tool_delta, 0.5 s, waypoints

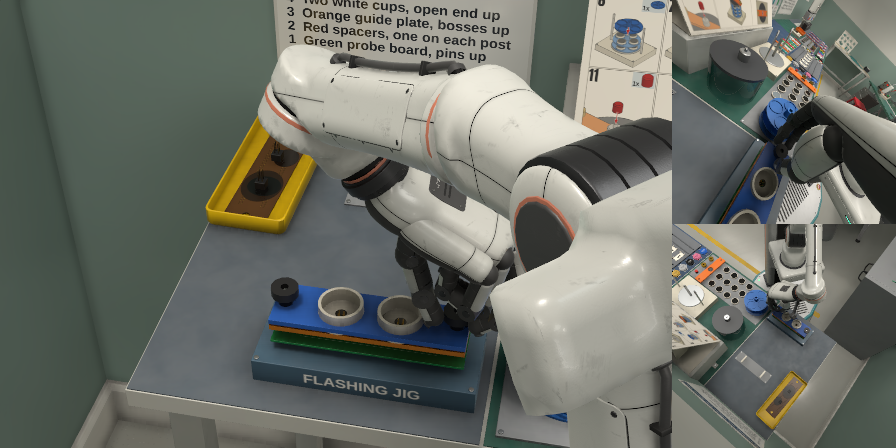R 101 796 831, 0 100 1, 99 0 -15, 24, tips 15 43 177, 35 87 178, 8 89 179, -14 61 79, -31 59 73. Base. Camera 892, -2 63 77, 100 3 0

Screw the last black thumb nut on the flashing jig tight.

R500500486500500500507t507498500i499505499m501504499r500497509l501496511 B500500500
